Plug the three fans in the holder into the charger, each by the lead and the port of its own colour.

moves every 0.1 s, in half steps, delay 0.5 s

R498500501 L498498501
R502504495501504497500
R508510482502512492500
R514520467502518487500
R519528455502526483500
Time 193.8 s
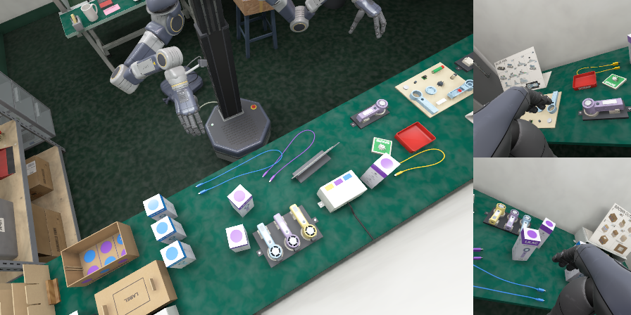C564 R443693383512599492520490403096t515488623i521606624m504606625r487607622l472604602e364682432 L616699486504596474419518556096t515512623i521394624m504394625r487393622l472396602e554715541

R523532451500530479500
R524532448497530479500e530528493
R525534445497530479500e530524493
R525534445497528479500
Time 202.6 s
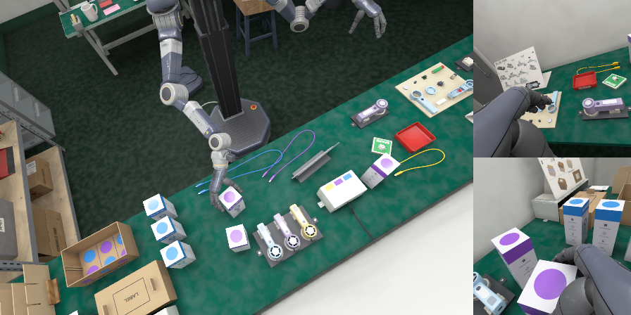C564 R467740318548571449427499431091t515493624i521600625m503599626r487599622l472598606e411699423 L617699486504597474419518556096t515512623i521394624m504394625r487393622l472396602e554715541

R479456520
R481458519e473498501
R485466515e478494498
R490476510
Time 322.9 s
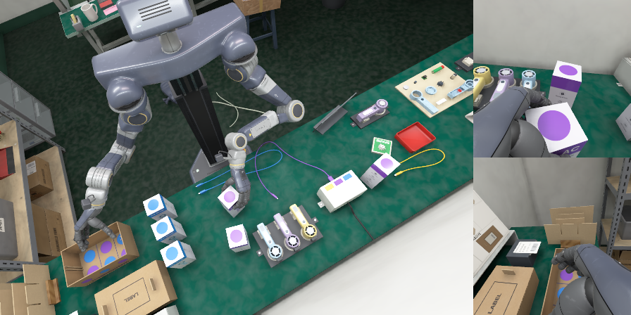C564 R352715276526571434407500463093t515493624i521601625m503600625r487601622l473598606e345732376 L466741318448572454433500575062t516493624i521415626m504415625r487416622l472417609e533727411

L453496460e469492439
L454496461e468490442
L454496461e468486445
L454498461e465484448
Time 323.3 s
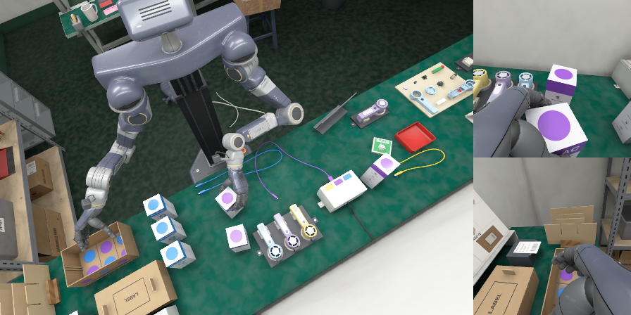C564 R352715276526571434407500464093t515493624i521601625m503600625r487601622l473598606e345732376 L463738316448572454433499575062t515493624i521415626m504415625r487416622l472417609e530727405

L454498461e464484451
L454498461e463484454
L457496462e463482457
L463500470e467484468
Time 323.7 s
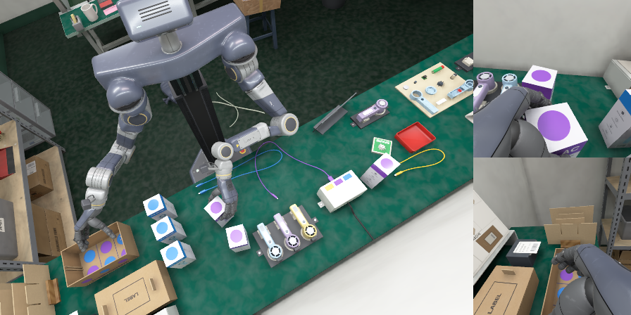C564 R352715276526571434407500464093t515493624i521601625m503600625r487601622l473598606e345732376 L452738306448572454434499575062t515493624i521415626m504415625r487416622l472417609e524725391

L472506479e474490478
L484510488
L496514497
hold
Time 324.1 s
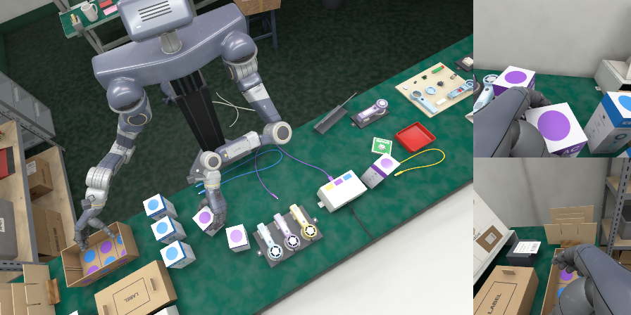C564 R352715276526571434407500464093t515493624i521601625m503601625r487601622l473598606e345732376 L441738297448572454433499575062t515493624i521415626m504415625r487416622l472417609e515721380

hold
L500498504
hold
hold
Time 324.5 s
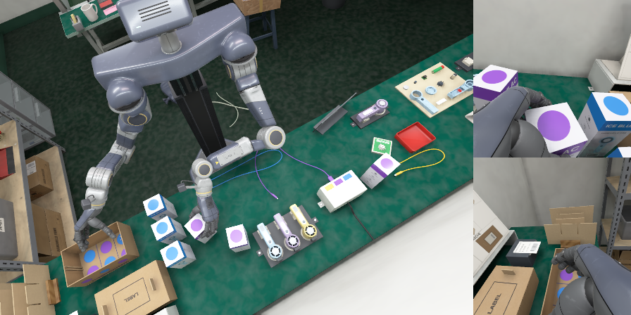C564 R352715276526571434407500464093t515493624i521601625m503600625r487601622l473598606e345732376 L435739291448572454433499575062t515493624i521415626m504415625r487416622l472417609e509719375

hold
Lt499496500i500502500m500501500r500501500
Lt499500500i500501500m500501500r500500501l500499500
Lt500502500i500498500m500498500r500498500l500498500
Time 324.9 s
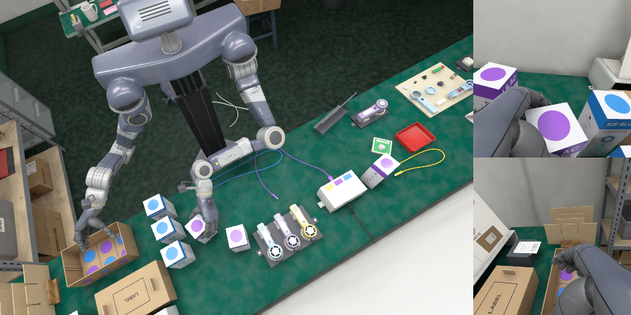C564 R352715276526571434407500463093t515493624i521601625m503600625r487601622l473598606e345732376 L435741291448572454433499575062t515493624i521415626m504415625r487416622l472417609e509719375

Lt500503500i500497500m500497500r500497500l500497500
Lt500503500i500495500m500495500r500496499l500496500
Lt500507500i500492500m500492500r500490500l501493499
L501500502t500510500i500490500m500490500r500488500l501489497
Lt500507500m500492500
hold
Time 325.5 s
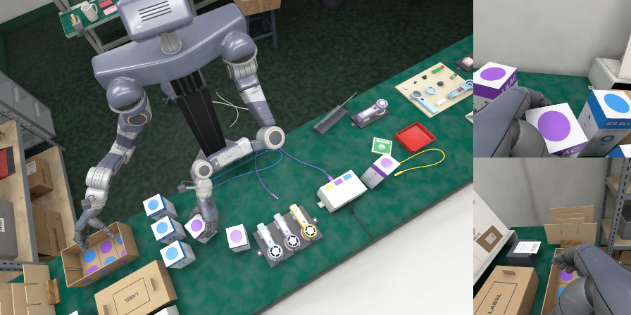C564 R352715276526571434407500463093t515493624i521601625m503600625r487601622l473598606e345732376 L434741291448572454433499575064t515494624i521415626m504415625r487416622l472417609e509719375

Ll499497499
L506492506
L510482510
L515468515
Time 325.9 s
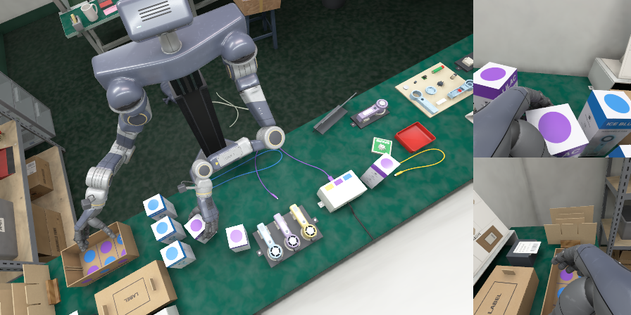C564 R352715276526571434407500463093t515493624i521601625m503600625r487601622l473598606e345732376 L434741291448572454433500575080t515501624i521406626m504407625r487406622l473408608e509719375

L518458517
L519458519e520488498
L518462517e518486499
L514470513e513490500
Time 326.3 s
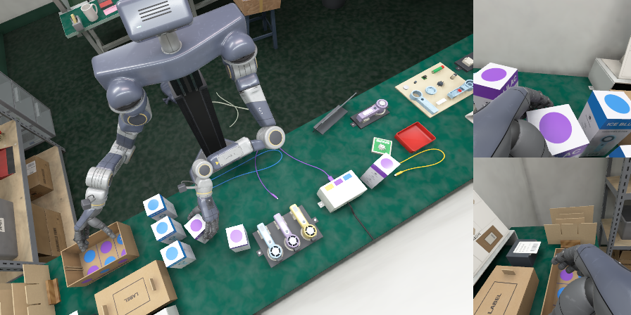C564 R352715276526571434407500463093t515493624i521601625m503600625r487601622l473598606e345732376 L435740292448572454433499575087t515505624i521403626m504403625r487402622l472402606e509719375

L509478509
L507488508
hold
hold
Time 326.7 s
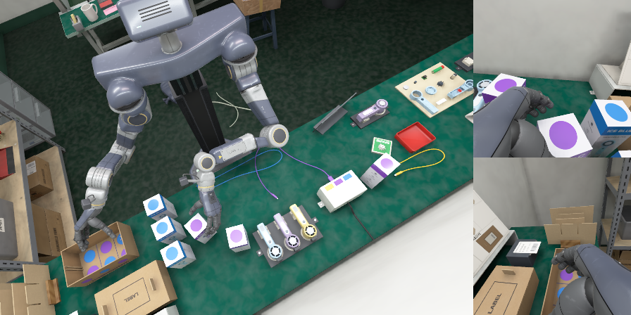C564 R352715276526571434407500463093t515493624i521601625m503600625r487601622l473598606e345732376 L439732295448572454433500575087t515505624i521403626m504403625r487402622l472402606e513718376

hold
Li500499500m500501500
Lt500502500i498497500m500512499r501508500l500501501
Lt500504500i496495499m501540484r501534492l502520505
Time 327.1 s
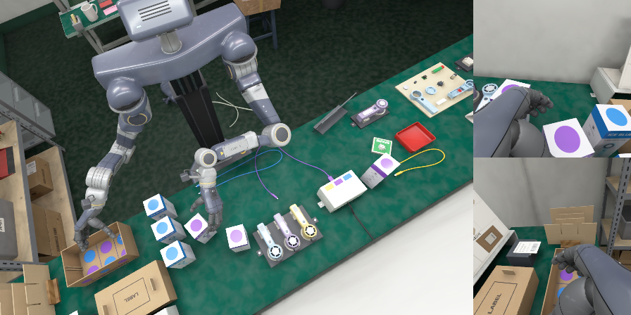C564 R352715276526571434407500463093t515493624i521601625m503600625r487601622l473598606e345732376 L441728296448572454433500575087t515505624i521403626m504403625r487402622l472402606e515716376

Lt500506499i495494498m502548464r502554470l506549494
Lt500505499i496495498m502538453r502548453l508557468
Lr502524454l504536453
Lr501506476l502512463
Lt500501500m500501495l500499481
Lr500500498l501500497
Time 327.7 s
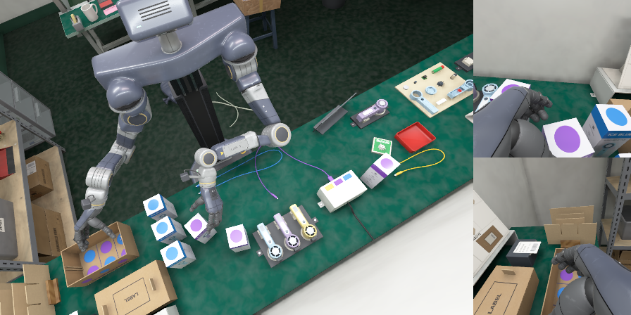C564 R352715276526571434407500463093t515493624i521601625m503600625r487601622l473598606e345732376 L440728296448572454433500575079t515508624i518399625m504430617r488424619l473413609e515717376

Lr500500498l500500498
R501496502 L501496502r500500498l500500498
R502488504e499490498 L501488502r500500498l500500498e500490500
R502476504e500478500 L501478502l500500498e500478500
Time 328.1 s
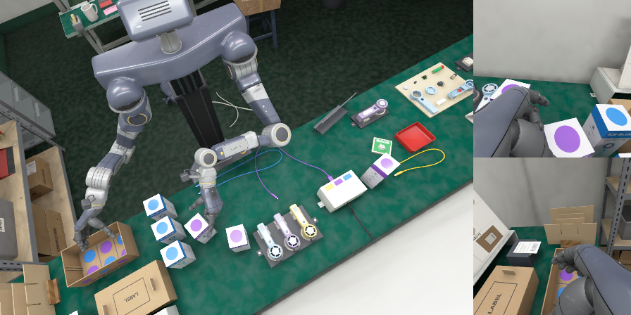C564 R352715276526571434407500463093t515493624i521601625m503600625r487601622l473598606e345732376 L440728296448572454433499575072t515512623i515394623m506456576r490460570l479461565e515717376

R500464504e500466500 L500464504e501466502
R499454503e498458496 L500454504r500499499e502458499
R501444502e493452490 L502444504e500454496
R502450504e496454493 L501450502e501456497
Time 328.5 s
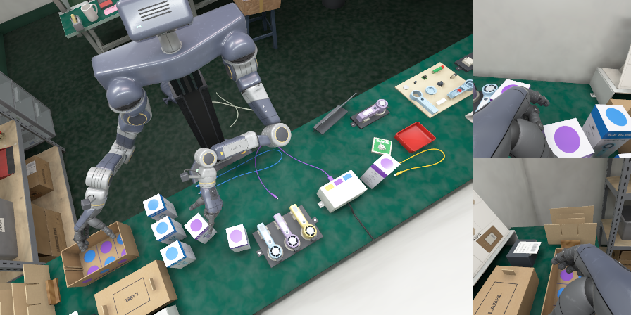C564 R352715276526571434407500463093t515493624i521601625m503600625r487601622l473598606e345732376 L440727296448572454433499575072t515512623i515394623m506456574r490460568l479461561e515716376

R502458504e500460500 L501458502e500458500
R501460502e500460500 L502460504e501460502
R501458502e500460500 L502460504e501460502
R502458504e502460499 L502460504e500460500
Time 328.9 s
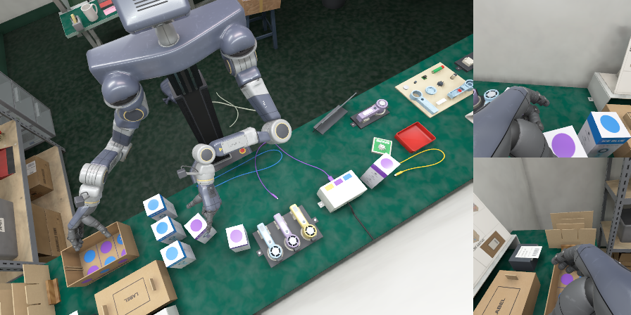C564 R351706276526571434407500464093t515493624i521601625m503600625r487601622l473598606e344725375 L440719296448572454433499575072t515512623i515394623m506456574r490460567l478461559e515709375

R502460504e502460499 L501460502e500460500
R502458504e500460500 L501458502e500460500
R500458504e500458500 L501458502e500460500
R500458504e500460500 L500458504e500460500
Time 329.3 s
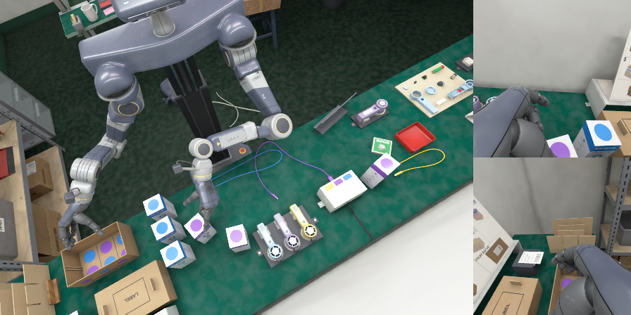C564 R352697276526571434407500464093t515493624i521601625m503600625r487601622l473598606e344715375 L440709296448572454433499575072t515512623i515394623m506456574r490460566l478461559e515700375

R502458504e499460498 L500458504e500460500
R501462502e503462501 L502464504e501462502
R501474502e508470507 L502474504e503466505
hold
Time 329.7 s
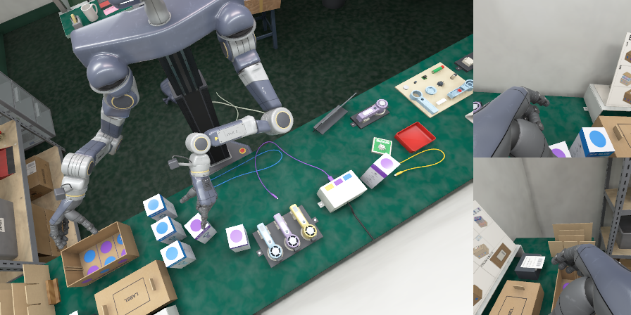C564 R352687276526571434407500463093t515493624i521601625m503600625r487601622l473598606e344706375 L440700296448572454433499575072t515512623i515394623m506456574r490460566l478461559e515691375

hold
hold
hold
R502496504
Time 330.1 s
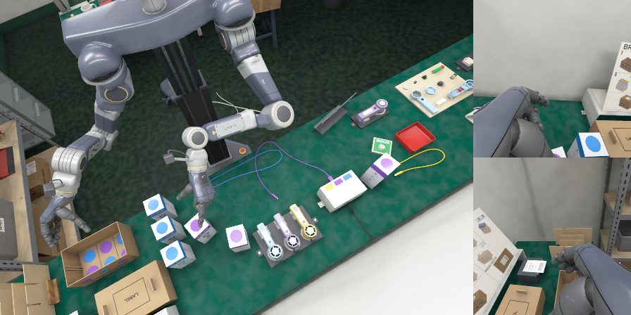C564 R352679276526571434407500463093t515493624i521601625m503601625r487601622l473598606e344697375 L440692296448572454433500575072t515512623i515394623m506456574r490460566l478461559e515682375

hold
Lt500497501i500502501
L510510506500498500500t500489501i500516502
L524528514500494500500t500487501i500518502
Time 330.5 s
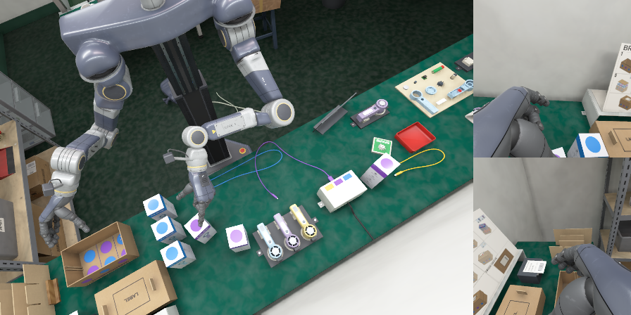C564 R352679276526571434407500463093t515493624i521601625m503600625r487601622l473598606e345696376 L441691296448572454433499575072t515512623i515394623m506456574r490460566l478461559e515680376

L538548525497490499500t500487500
L553562535497484499500t500489500i500510500e519542560
L561570542496478497500t500487500i500511500e517544568
L565568544494472497500t500486500i500511500e508546573
L561560544494468497500t500488500i500511500e499542569
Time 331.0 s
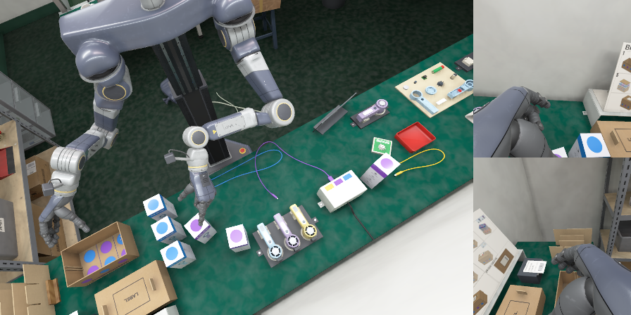C564 R352679276526571434407500463093t515493624i521601625m503600625r487601622l473598606e345696376 L442693297448572453432499574061t515505625i515404626m506456574r490460566l478461559e515681376

L557552542493466495500t500490500i500512500e489536556
L550544537493464492500t500491500i499508500e481530540
L541540530494462494500t500491500i499506500e474524523
L536538524499462494500t501495499i501508498r500500499
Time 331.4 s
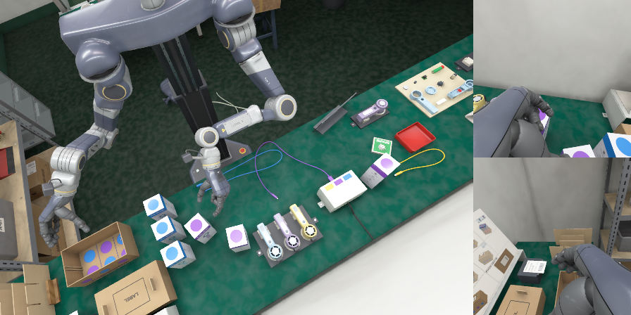C564 R352679276526571434407500463093t515493624i521601625m503600625r487601622l473598606e345696376 L454707304456571445423502564037t515490624i515419626m506456574r490460566l478461559e519690389

L533540519502462495500t502478493i504526491m500500497r500500497l501499498
L531540515504464495500t500496499i500506499m500500499r500500499l501500500
L529540512508464498500t501484495i502514495m500500498r500500499l500500499
L528538510512464500500t499509503i498485504m500500502r500500502l500500501
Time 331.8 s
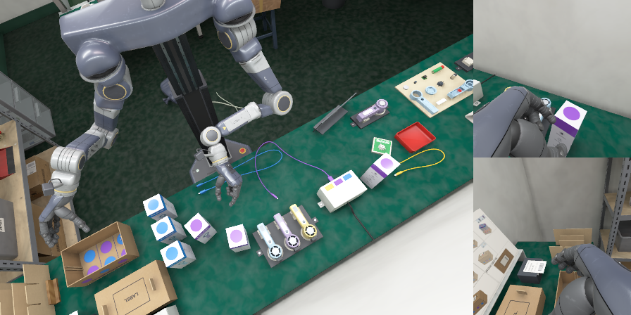C564 R352679276526571434407500463093t515493624i521601625m503600625r487601622l473598606e345696376 L467718311476569432409508541019t515478624i515431626m506456574r490460566l478461559e517698402

L527540508514464501500t499508503i498488503l500500501
L527538508515466503500e477490467
L528538510515466508500e483490468
L531536511516466509500
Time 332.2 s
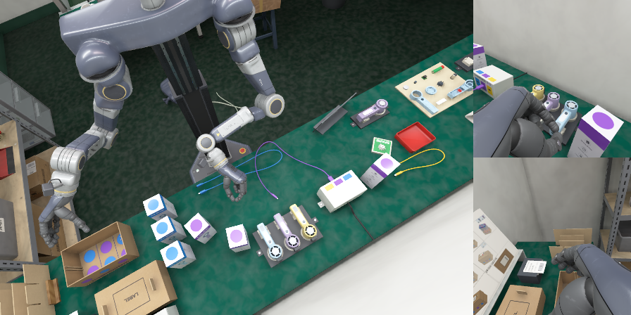C564 R352679276526571434407500464093t515493624i521601625m503600625r487601622l473598606e345696376 L474727315498571429402511514000t516464622i517447622m506456573r490460565l479461558e510702403

L532536512516468509500
L534536516516468512500
L536536519514468513500
L538534525514468513500
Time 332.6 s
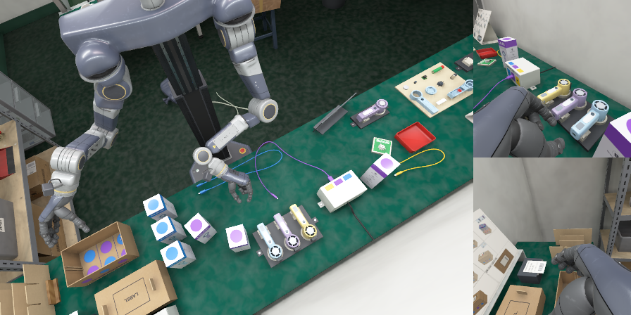C564 R352679276526571434407500464093t515493624i521601625m503600625r487601622l473598606e345696376 L481737316514578439401509489011t515471624i515435625m506456574r490460566l479461559e503701398

L540534528514468513500
L543534533511466512500
L544534540511466512500
L541532542510470510500
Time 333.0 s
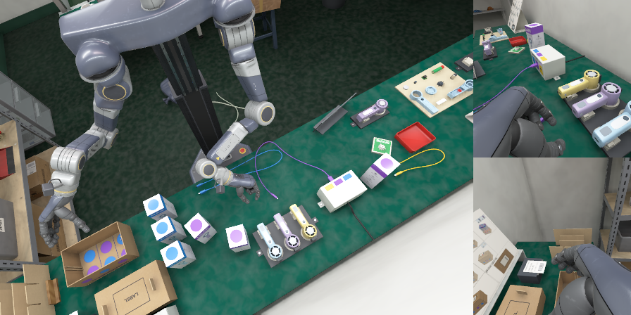C564 R352679276526571434407500464093t515493624i521601625m503600625r487601622l473598606e345696376 L488746320522586454407504465012t515472625i515435625m506456574r490460566l479461560e500700393

L537526539509474509500
L530518534506480506500
L519512526503486505500
L511506517501492502500e508498502
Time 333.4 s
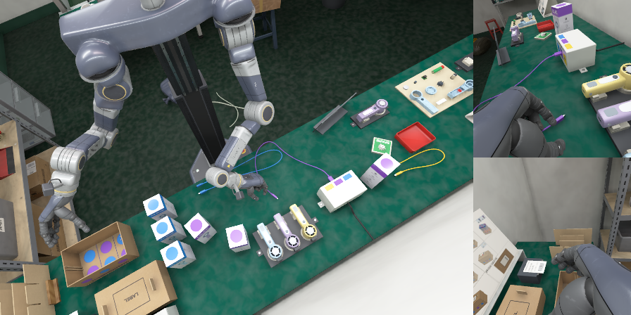C564 R352679276526571434407500463093t515493624i521601625m503600625r487601622l473598606e345696376 L497754326523592468418501442012t515472625i515435625m506456574r490460566l479461560e499701393

hold
hold
hold
L504508498500500500500
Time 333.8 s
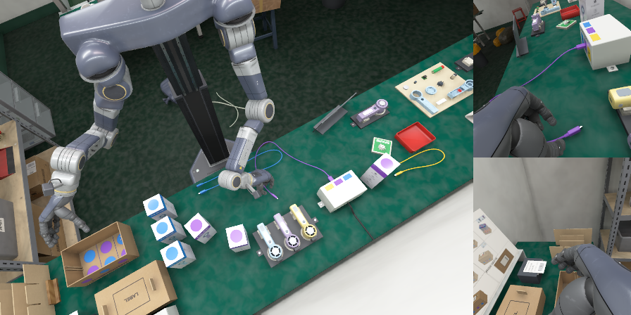C564 R352679276526571434407500463093t515493624i521601625m503600625r487601622l473598606e345696376 L505759334522595478430500429012t515472625i515435625m506456574r490460566l479461560e500702397

L509518495
L512524493501498502500
L514530492
L514534492
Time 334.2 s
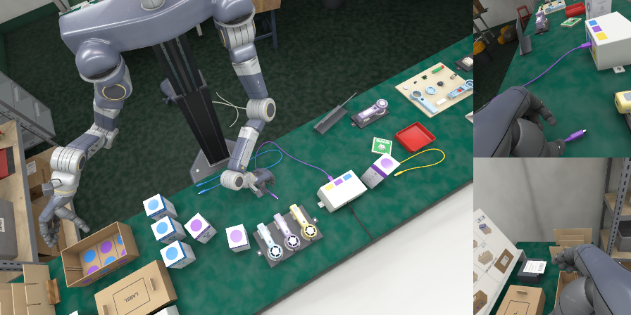C564 R352679276526571434407500464093t515493624i521601625m503600625r487601622l473598606e345696376 L505760335523595479432500427012t515472625i515435625m506456574r490460566l479461560e501702397

L512534493
L511530494500500500500
L507524496
L505516497
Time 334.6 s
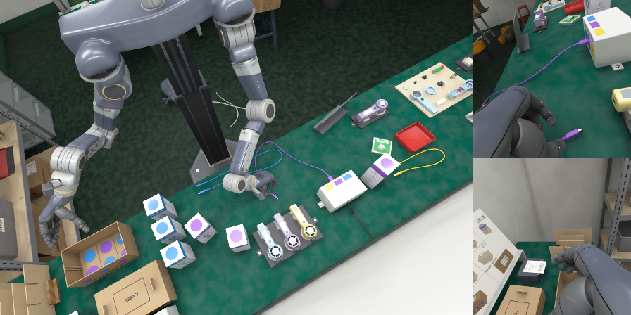C564 R352679276526571434407500464093t515493624i521601625m503600625r487601622l473598606e345696376 L507764334522595479432500426012t515472625i515435625m506456574r490460566l479461560e501701396

L504510500
L503506501
hold
Lt501501500
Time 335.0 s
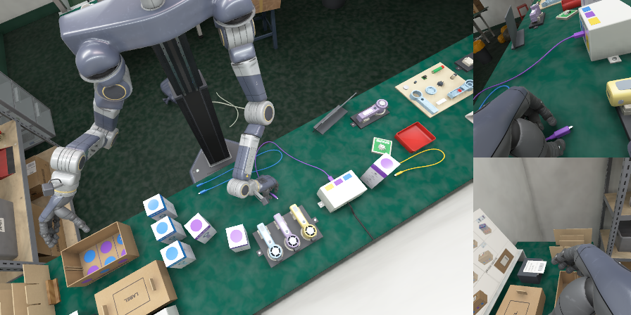C564 R352679276526571434407500464093t515493624i521601625m503600625r487601622l473598606e345696376 L510772332522595480433500426012t515472625i515435625m506456574r490460566l479461560e499700392

hold
Lt501497500i500504500
hold
L502504504502498499500t501496500i501505500
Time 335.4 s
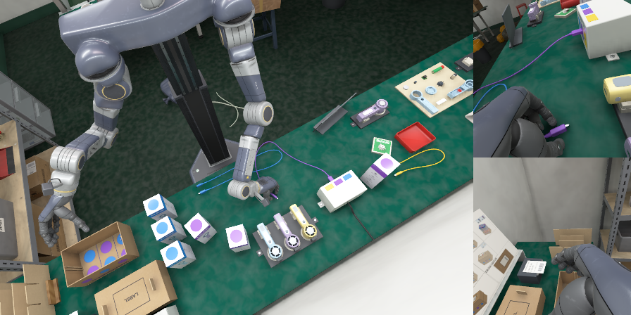C564 R351679277526571434407500464093t515493624i521601625m503600625r487601622l473598606e345696376 L510773331522595479432500426011t514471624i515435625m506456574r490460566l479461560e499699391

Lt501496500i501506500
Lt500496500i500505500
Lt500496500i500505500
Lt500495500i500506500
Lt501494500i501506500
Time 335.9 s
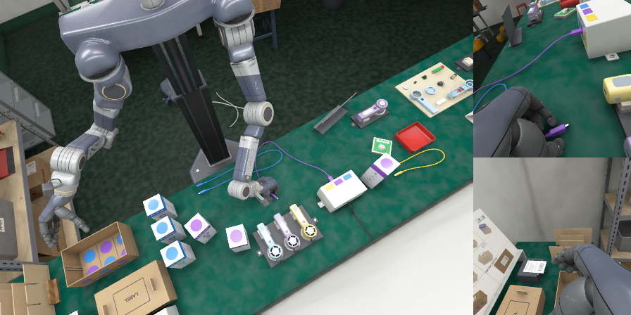C564 R352679276526571434407500463093t515493624i521601625m503600625r487601622l473598606e345696376 L510773331522595479432500426009t514470624i515436626m506456574r490460566l479461560e499699391

Lt501494500i501506500
Lt500492499i500503499
Lt501490497i501509497m500500499r500500499
L504504507t502481493i503516493m500500497r500500497l500500498
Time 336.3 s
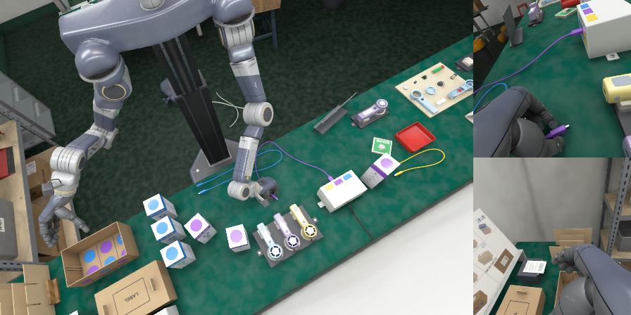C564 R351679276526571434407500464093t515493624i521601625m503600625r487601622l473598606e345696376 L510773331522595480433500426004t515468625i516442626m506456574r490460566l479461560e499699390

L504494507t504469486i505526487l501500497
L503482505t506459479i507532480m500500497r500500497
L502472504t506462481i505529482m500500497r500500497l501499497
L500470504t507472488i504524487m500500497r500500497
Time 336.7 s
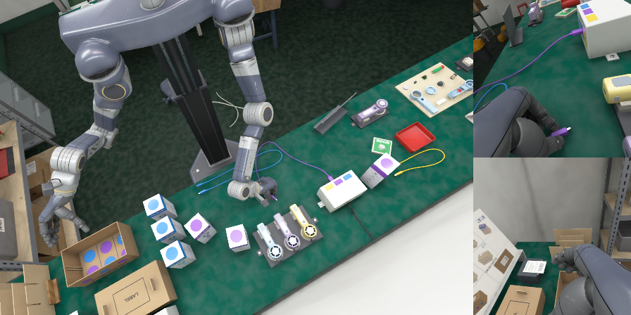C564 R351679276526571434407500464093t515493624i521601625m503600625r487601622l473598606e345696376 L510773331522595480433500426000t515467626i516447626m506456574r490460566l479461560e499699390

L500482504t509482494i503516493m500500497r500500497l500500498
L501494502m500500497r500500497l500500498
Lt510483494m500500497l500500498
Lm500500497r500499497l500499498
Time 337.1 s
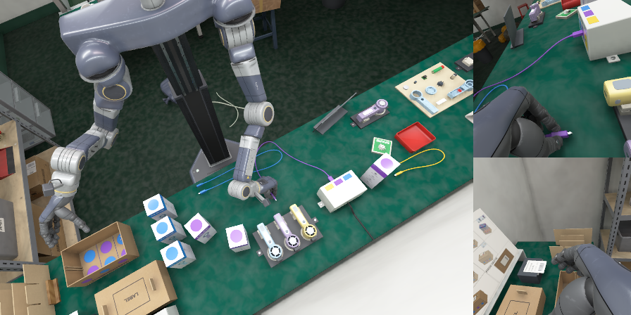C564 R352679276526571434407500463093t515493624i521601625m503600625r487601622l473598606e345696376 L510771331522595480433500426000t512465624i517449625m506456571r490460563l479461557e499699391

hold
Lm500499497l500499498
hold
Lm499501505r500499499
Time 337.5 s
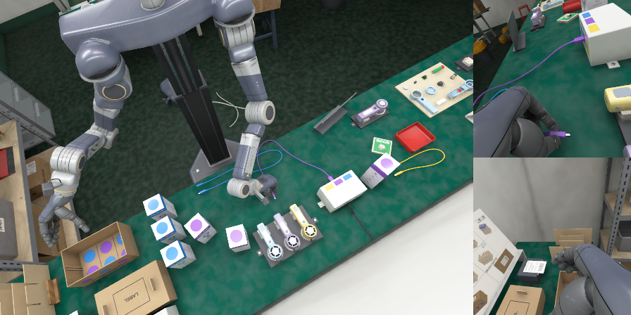C564 R352679276526571434407500463093t515493624i521601625m503600625r487601622l473598606e345696376 L510768331522595480433500426000t511464624i516448626m506456568r490460560l479460554e500699392

Lm500500508
hold
Lm500499507
Lm500500506
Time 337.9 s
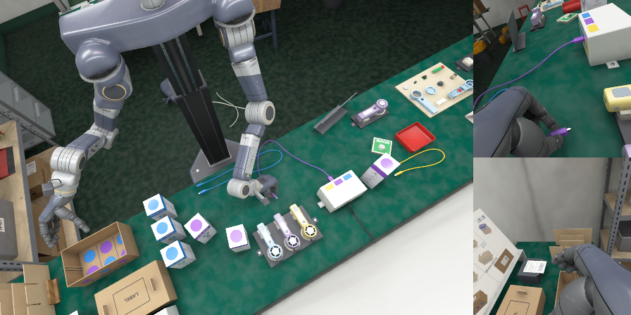C564 R352679276526571434407500463093t515493624i521601625m503600625r487601622l473598606e345696376 L510768331523595480433500426000t515465624i516448626m506456564r490459557l478459552e500699392

Lm500501505
Lm500502504
hold
hold
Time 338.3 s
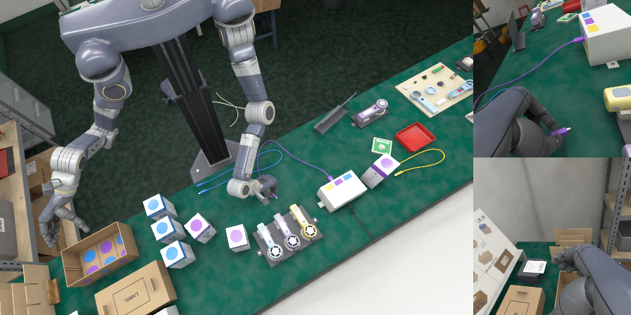C564 R352679276526571434407500463093t515493624i521601625m503600625r487601622l473598606e345696376 L510768331523595480433500426000t515465624i516448626m506456570r490458557l478459551e500699392

hold
Lm500502504
hold
Lm500502504
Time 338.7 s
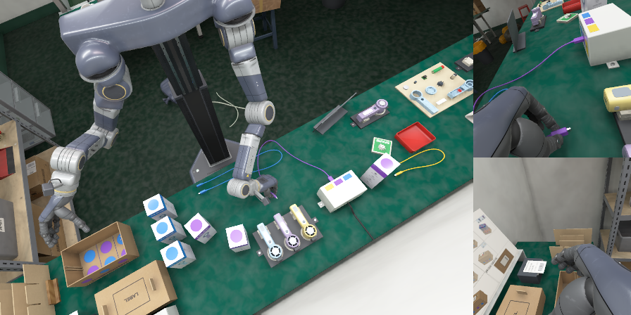C564 R352679276526571434407500463093t515493624i521601625m503600625r487601622l473598606e345696376 L510768331523595480433500426000t515465624i516448626m506458578r490458556l478459551e500699392

Lm500501505
hold
Lm500501505
Lm500501504
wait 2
